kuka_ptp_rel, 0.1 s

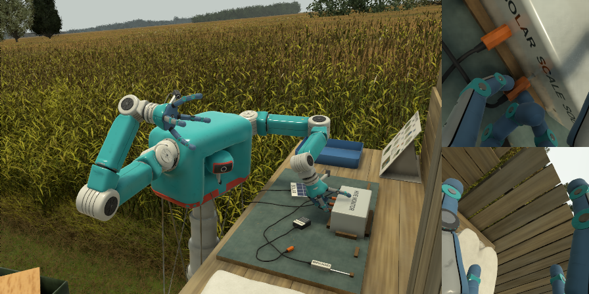R joints 32 78 52 137 -94 89 -61, 316 -372 498, 97 23 -7, 24 -95 18, 126, tips 0 -73 123, 72 0 123, 0 72 123, -72 0 123. L joints 86 41 -84 106 -118 91 114, 501 159 66, 42 26 -87, 76 43 49, 67, tips 0 98 106, 11 0 124, 0 17 79, -11 0 123. Torso joints 449. Base. Camera 1024 -1123 783, -60 73 -33, 77 63 0

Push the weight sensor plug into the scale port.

R: PTP_REL {A1 -0.01, A2 0.00, A3 -0.08, A4 -0.01, A5 -0.05, A6 -0.05, A7 -0.01}
L: PTP_REL {A1 0.00, A2 -0.09, A3 0.01, A4 -0.34, A5 0.00, A6 -0.11, A7 -0.23}
L: GRIP(67.6)
